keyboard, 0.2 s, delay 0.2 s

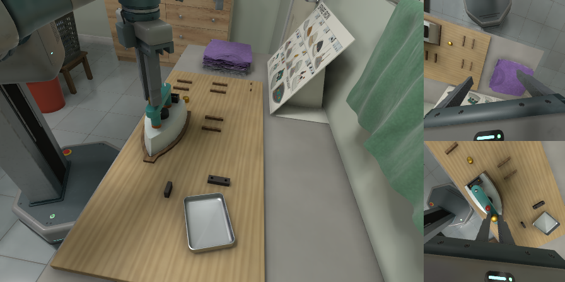R -116 290 449, 0 100 0, 64 0 -77, 20. L 17 185 908, 0 100 0, -28 0 96, 128. Base. Camera 448, 4 68 73, 100 -6 0

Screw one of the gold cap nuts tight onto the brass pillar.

R> d1 f1 e23 x20
